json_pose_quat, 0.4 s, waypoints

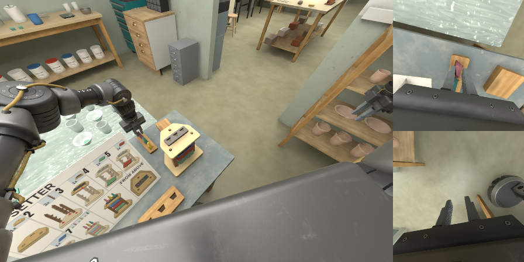R 323 -819 234, 1 1 -100, -85 53 0, 30. L 613 187 60, -1 2 -100, 50 -86 -2, 17. Base. Camera 121 -19 670, 56 -15 -81, -25 -97 0
{"right": {"position": [0.323, -0.819, 0.234], "rotation": [0.008, -0.484, 0.875, 0.002], "gripper": 0.030}, "left": {"position": [0.613, 0.187, 0.060], "rotation": [0.011, -0.965, -0.261, 0.002], "gripper": 0.017}, "base": [0.000, 0.000, 0.000]}

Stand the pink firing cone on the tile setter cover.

{"right": {"position": [0.323, -0.820, 0.234]}, "left": {"position": [0.613, 0.187, 0.063], "gripper": 0.009}}
